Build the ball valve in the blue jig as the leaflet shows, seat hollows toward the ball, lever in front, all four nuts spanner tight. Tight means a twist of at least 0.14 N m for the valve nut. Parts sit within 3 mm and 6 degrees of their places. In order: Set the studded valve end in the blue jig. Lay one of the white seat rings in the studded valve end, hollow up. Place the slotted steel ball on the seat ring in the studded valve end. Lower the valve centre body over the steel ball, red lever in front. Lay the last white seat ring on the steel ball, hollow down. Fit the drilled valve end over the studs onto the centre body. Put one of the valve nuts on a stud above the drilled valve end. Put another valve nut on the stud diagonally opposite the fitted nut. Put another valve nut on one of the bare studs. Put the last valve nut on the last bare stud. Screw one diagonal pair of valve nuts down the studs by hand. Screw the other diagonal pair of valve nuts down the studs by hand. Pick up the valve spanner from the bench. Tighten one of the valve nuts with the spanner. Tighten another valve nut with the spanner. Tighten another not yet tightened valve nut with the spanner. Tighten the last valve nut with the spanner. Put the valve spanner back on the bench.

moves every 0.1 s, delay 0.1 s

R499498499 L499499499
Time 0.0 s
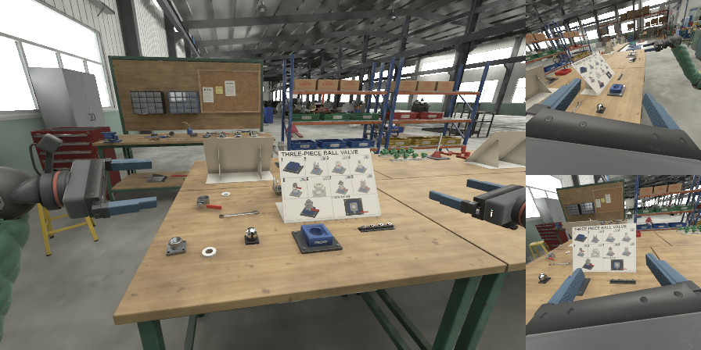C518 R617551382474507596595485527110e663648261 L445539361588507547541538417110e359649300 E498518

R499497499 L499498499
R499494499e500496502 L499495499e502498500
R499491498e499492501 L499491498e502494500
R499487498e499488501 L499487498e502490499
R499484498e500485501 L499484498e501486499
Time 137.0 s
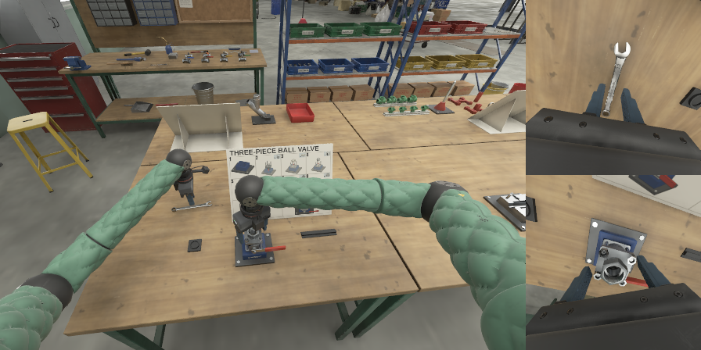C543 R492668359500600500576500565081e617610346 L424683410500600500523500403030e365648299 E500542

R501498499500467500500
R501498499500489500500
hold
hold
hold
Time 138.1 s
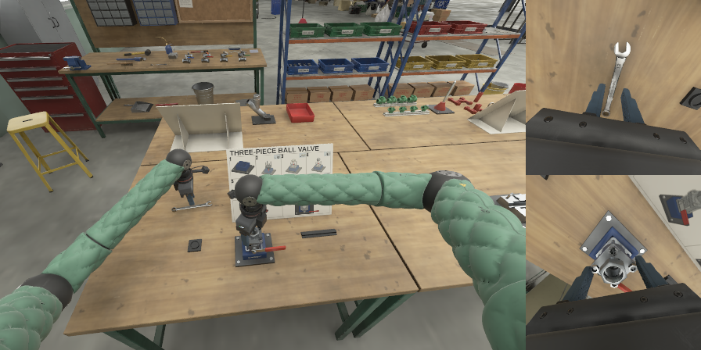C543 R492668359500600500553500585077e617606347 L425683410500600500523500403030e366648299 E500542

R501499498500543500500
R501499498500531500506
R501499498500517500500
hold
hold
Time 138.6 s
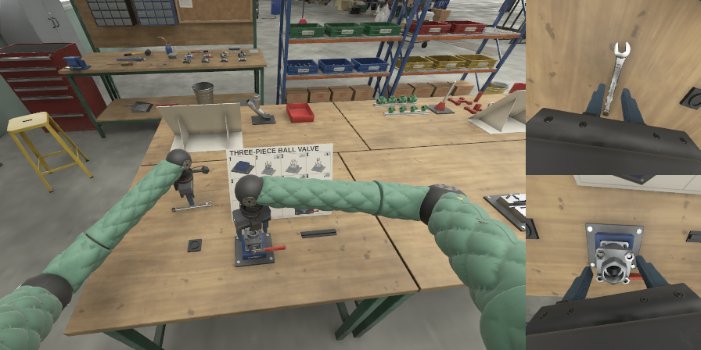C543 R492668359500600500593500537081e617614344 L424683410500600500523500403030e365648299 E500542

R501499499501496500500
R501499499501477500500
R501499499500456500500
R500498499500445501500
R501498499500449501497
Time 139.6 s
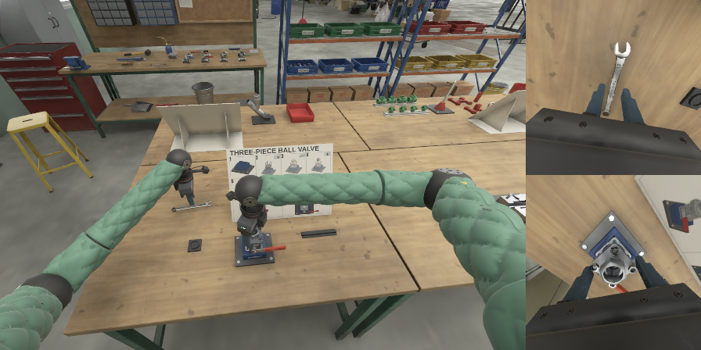C543 R492668359500600500543500590076e617604348 L425683410500600500523500403030e366648299 E500542

R501499498500548500500
R501499498500543500500
R500499498500532500506
R500499498500518500500
hold
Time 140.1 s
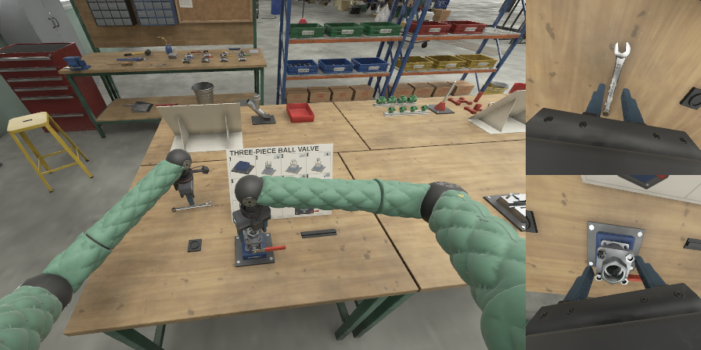C543 R492668359500600500591500541073e617612344 L424683410500600500523500403030e365648299 E500542

hold
R501499499500496500500
R501499499500477500500
R501499499500456500500
R501498499500446501500e500481509
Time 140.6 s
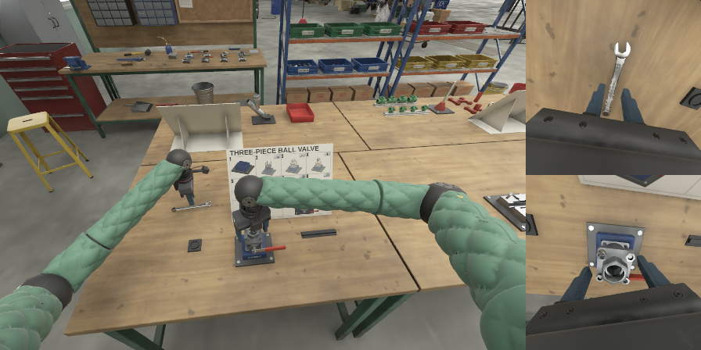C543 R492668359500600500587500549081e617611345 L424683410500600500523500403030e365648299 E500542

R501498499500448501497
R501499499500468500500
R501498499500492500500
R501499498500511500497
R501499499500525500500
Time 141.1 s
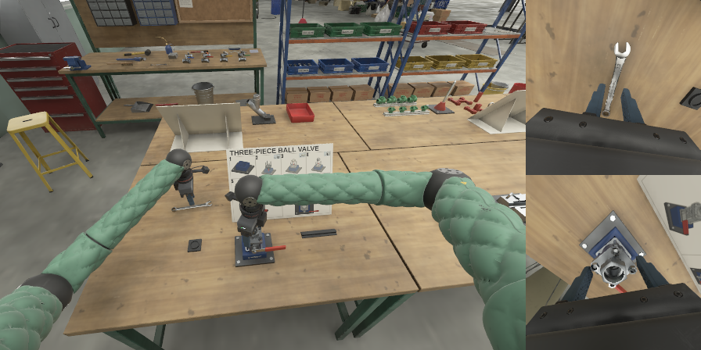C543 R492668359500600500538500593078e617604348 L424683410500600500523500403030e365648299 E500542

R501499498500539500497
R501499498500548500500
R501499498500544500500
R500499498499533500506
R500499498499517501500
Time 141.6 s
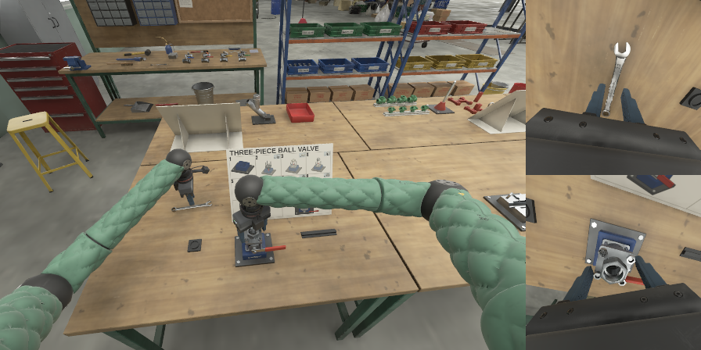C543 R492667359500600501586499550073e617612345 L424683410500600500523500403030e365648299 E500542

R501499499500506500500
hold
R501499499500496500500
R501499499500477500500
R501499499500456500500
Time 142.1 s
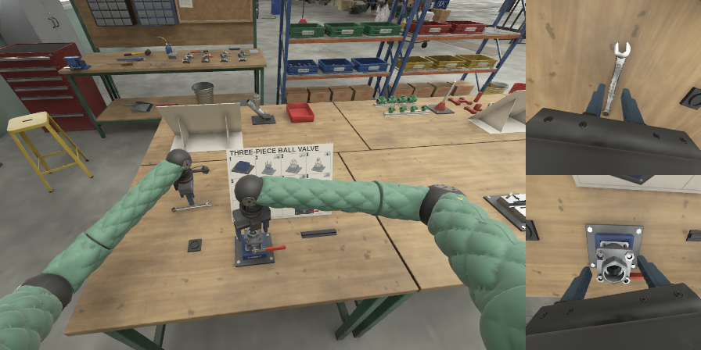C543 R492668359500600500592500538081e617613344 L424683410500600500523500403030e365648299 E500542

R501498499500445501500
R501498499500448501497
R501498499500468500500
R501499499500493500500
R501499498500511500497
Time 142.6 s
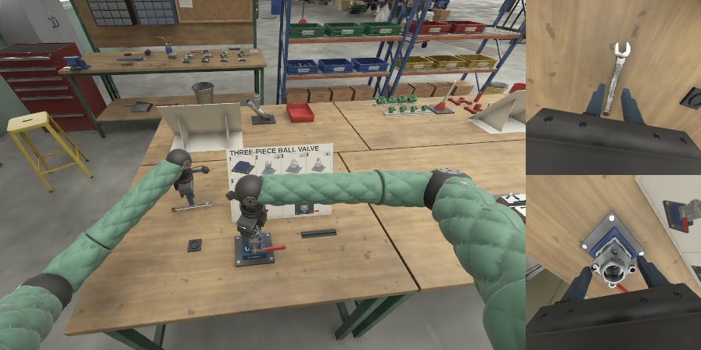C543 R492668359500600500537500593078e617603348 L424683410500600500523500403030e365648299 E500542

R501499499500524500500
R501498499500539500497
R501498499500549500500
R501499498500543500500
R501499498500532500506
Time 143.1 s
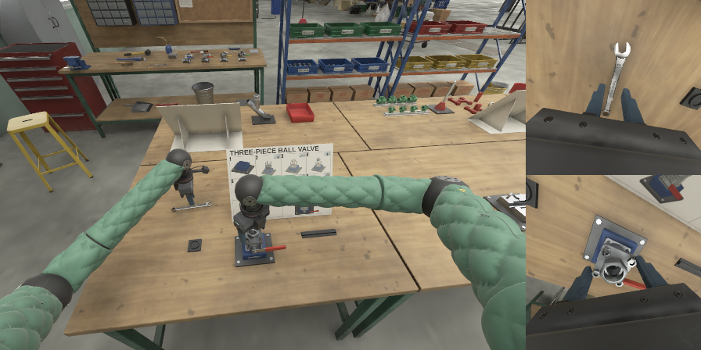C543 R492667359500600500579500562075e617609346 L425683410500600500523500403030e365648299 E500542

R500499498500517500500
R500499499500506500500
R501499499
R501499499500496500500
R501499499500477500500
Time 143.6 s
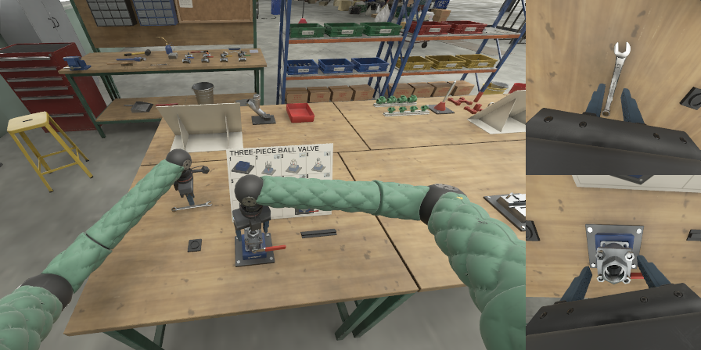C543 R492668359500600500593500536081e617613344 L424683410500600500523500403030e365648299 E500542

R501499499500456500500
R501498499501446501500
R501498499500449501497
R501498499500468500500
R501498499500492500497
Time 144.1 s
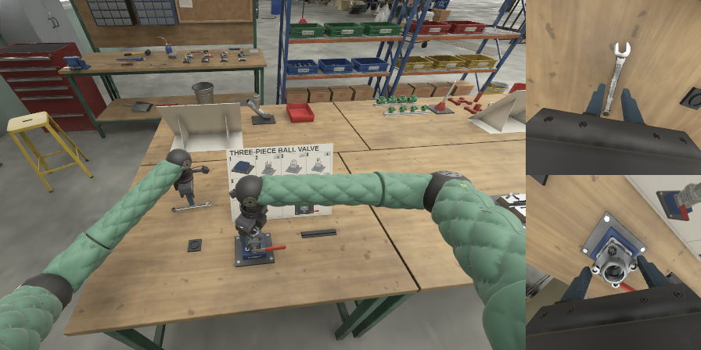C543 R492668359500600500545500589079e617604348 L424683410500600500523500403030e365648299 E500542

R501499498500511500500
R501499499500524500497
R501499498500539500500
R501499498500549500500
R501499498500544500500
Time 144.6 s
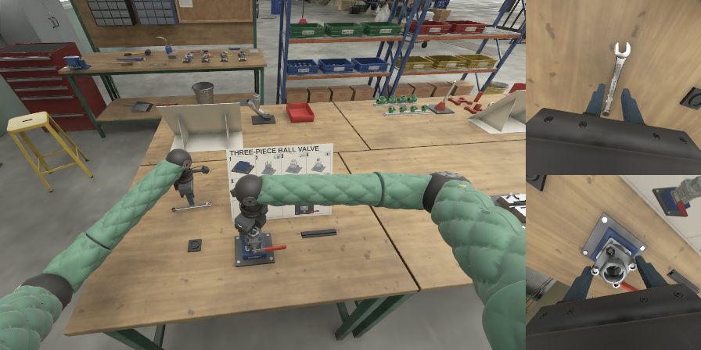C543 R492667359500600500565500576077e617607347 L425683410500600500523500403030e365648299 E500542

R501499498500532500506
R500500498500518500500
hold
R501499499
R502498499500496500500
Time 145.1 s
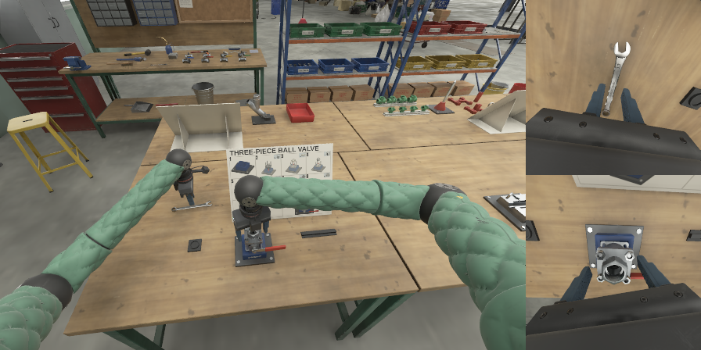C543 R492668359500600501593500536081e616613344 L424683410500600500523500403030e365648299 E500542

R501498499500477500500
R501499499500456500500
R501499499500446501500e499481509
R501498499500449501500
R501498498500467500500
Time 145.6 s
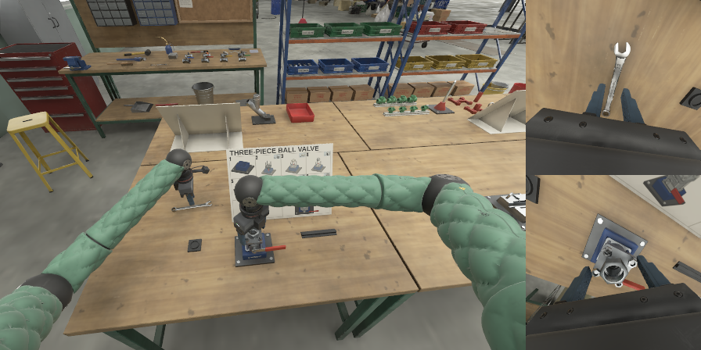C543 R492668359500600500561500579081e617606347 L424683410500600500523500403030e365648299 E500542

hold
R501499499
R501499500500500500500
R501499499
R501499498500500500497
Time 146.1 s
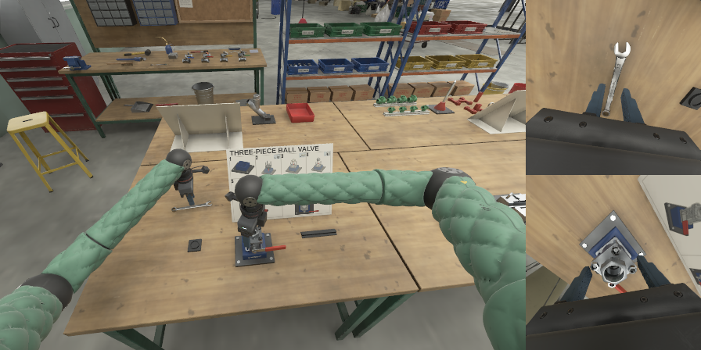C543 R492668359500600500536500593081e617603349 L424683410500600500523500403030e365648299 E500542

R501498499500501500500
R501498499500504500500
R501499499500513500500
R501499499500524500497
R501499499500539500500
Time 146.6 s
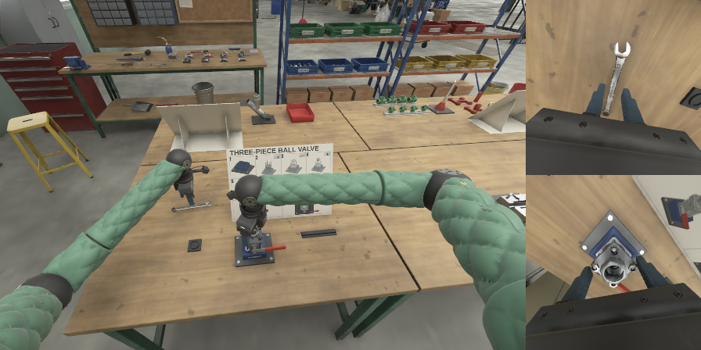C543 R492668359500600500548500588077e617604348 L424683410500600500523500403030e365648299 E500542

R500499498500548500497
R501499498500542500500
R500499498500532500506
R500499499500516500500
R501499499500505500500
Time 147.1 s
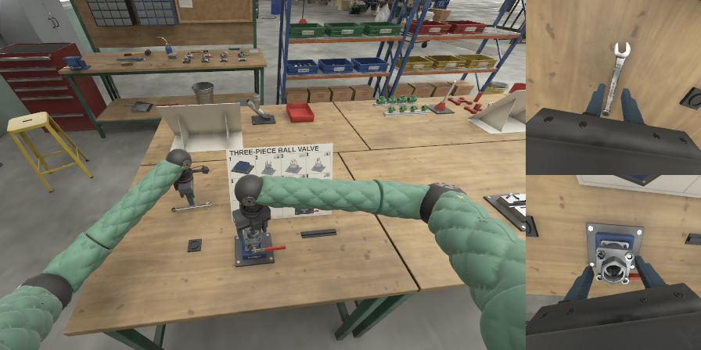C543 R492668359500600500593500538081e616613344 L424683410500600500523500403030e365648299 E500542

hold
R501499499500496500500
R501499499500477501500
R501499499501456501500
R501498499501446500500
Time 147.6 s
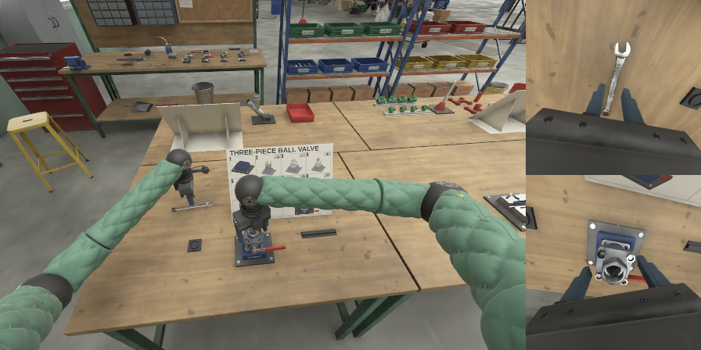C543 R492668359500600500582500557081e617612345 L424683410500600500523500403030e365648299 E500542

R500498499500448500497
R501498499499469500500
R501499499500492500500
R501499498500511500497
R501498498500524500500
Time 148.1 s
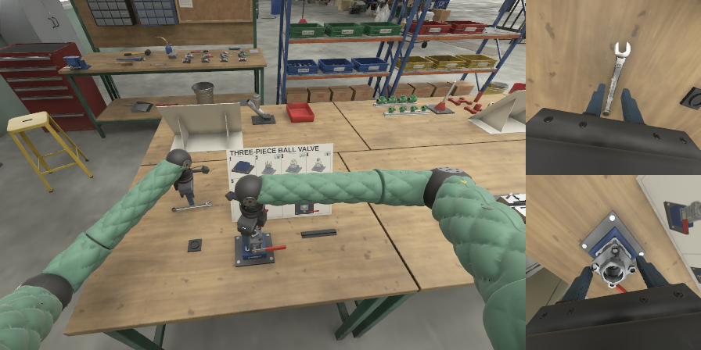C543 R492668359500600500540500592076e617603349 L425683410500600500523500403030e366648299 E500542

R501499498500539500497
R501499498500549500500
R501499498500543500500
R501500498500531501506
R500500498500517501500
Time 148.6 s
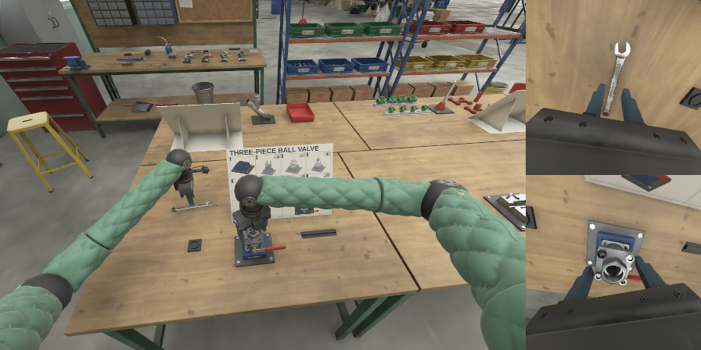C543 R492667359500600501589499545073e617611345 L424683410500600500523500403030e365648299 E500542

hold
hold
R501498499500496500500
R501498499500477500500
R501499499500456500500
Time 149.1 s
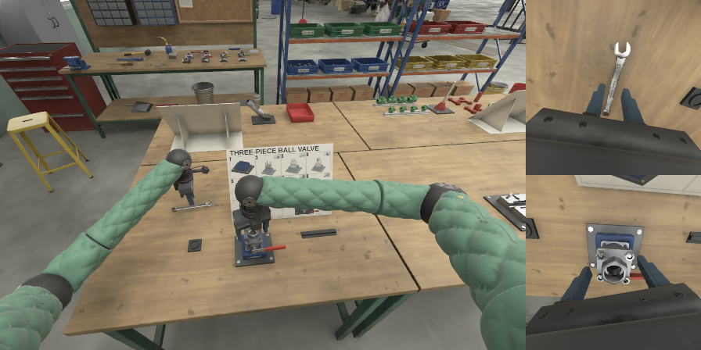C543 R492668359500600500591500542081e617613344 L424683410500600500523500403030e365648299 E500542

R501499499500446500500
R501498499500450500497
R501498499500468500500
R501498499500492500500
R501499499500511500497
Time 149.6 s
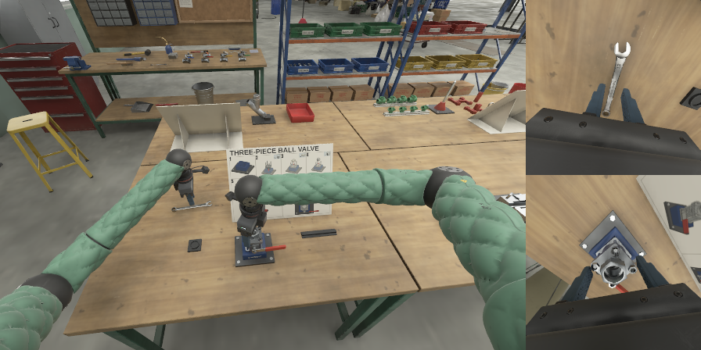C543 R492668359500600500537500593078e617602349 L424683410500600500523500403030e366648299 E500542

R501499499500524500500
R502499498500539500497
R501499498500549501500e498525489
R501499498500544500500
R501500498500532500506
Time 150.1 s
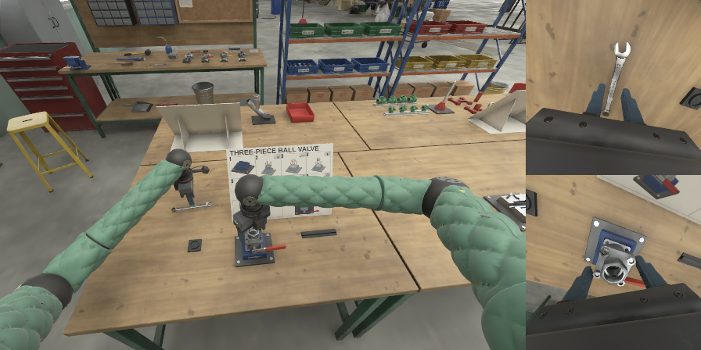C543 R492667359500600500583500556074e617609346 L424683410500600500523500403030e365648299 E500542

R500500498500518500500
hold
hold
R501499499500496500500
R501499499500477500500
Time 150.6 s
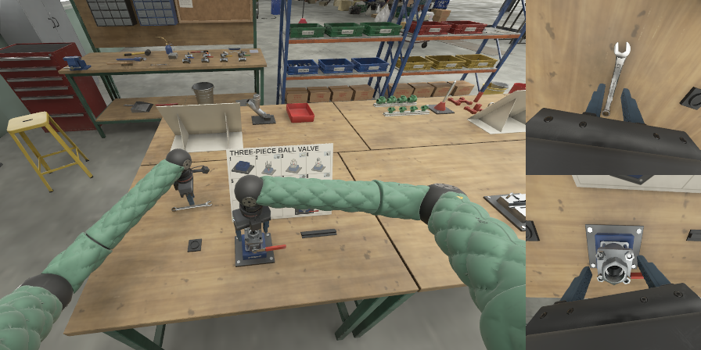C543 R492668359500600500593500537081e617613344 L424683410500600500523500403030e365648299 E500542

R501498499500456500500
R501498499500447501500
R501498499500448501497
R502499499500469500500
R501498499500492500500
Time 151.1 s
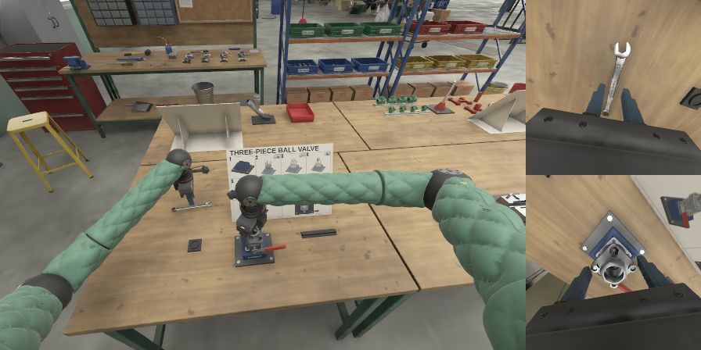C543 R492667359500600500540500592079e617604348 L424683410500600500523500403030e365648299 E500542

R501499498500511500497
R501498499500524500500
R501499498500539500497
R501499498500548500500
R501499498500543500500
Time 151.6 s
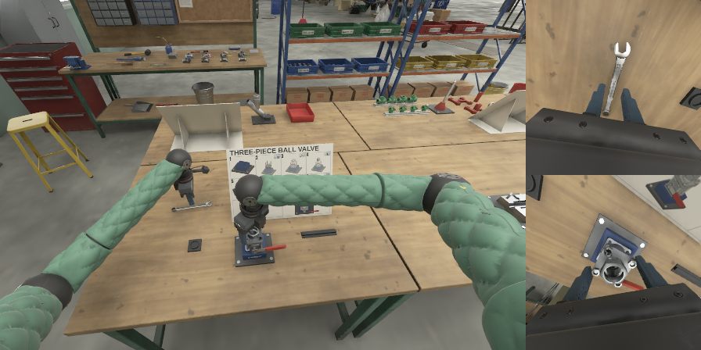C543 R492667359500600501572500569076e617606347 L424683410500600500523500403030e365648299 E500542

R500500498500533500506
R500500498500518500500
hold
hold
R501499499500496500500
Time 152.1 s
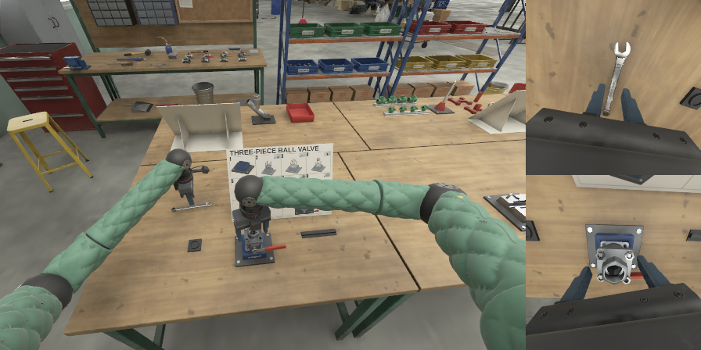C543 R492668359500600500593500536081e617613344 L424683410500600500523500403030e365648299 E500542

R501499499500477500500
R501498499500456500500
R501498499500446500500
R501498499500449501497
R501498499500469501500
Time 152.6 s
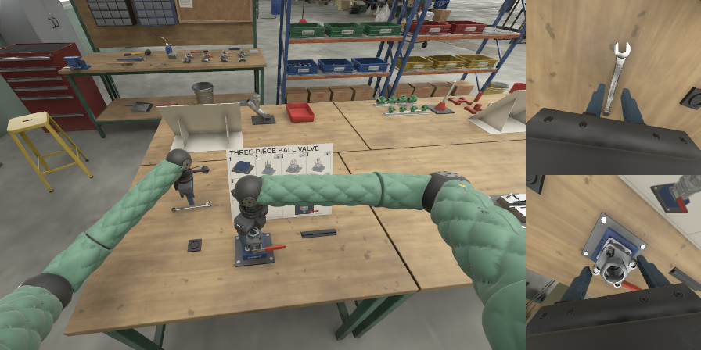C543 R492668359500600500553500585081e617606348 L424683410500600500523500403030e365648299 E500542

R501499499500492500497
R501499499500511500500
R501499499500524500497
R502499498500539500500
R501499498500549500500
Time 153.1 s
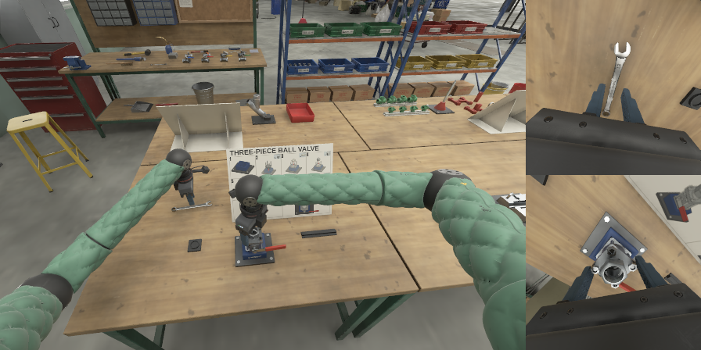C543 R492667359500600501558500582076e617604348 L425683410500600500523500403030e366648299 E500542

R501499498499544500500
R501499498499533500506e497519492
R500499498500517500500
hold
hold
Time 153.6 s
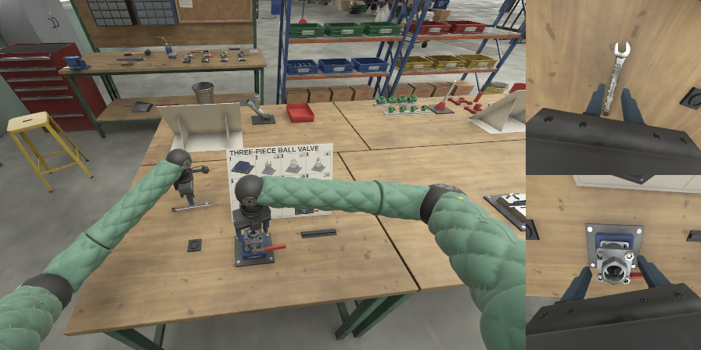C543 R492668359500600500593500536081e617613344 L424683410500600500523500403030e365648299 E500542

R502499499500496500500
R502499499500477500500
R501498499500457500500
R500498499500446500500
R501499499500449501500
